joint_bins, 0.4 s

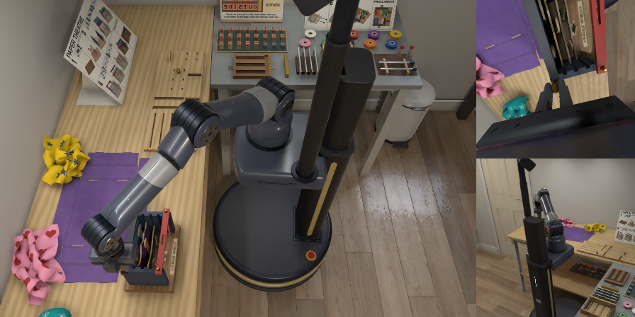R joints -53 66 37 -1 77 -40, 450 516 187, 2 1 -100, -100 -5 -2, 15. Torso joints 579. Base. Camera 104 876 1293, 4 -56 -83, -100 -7 0

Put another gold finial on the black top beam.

128 129 130 128 124 128 0 128 128 128 128
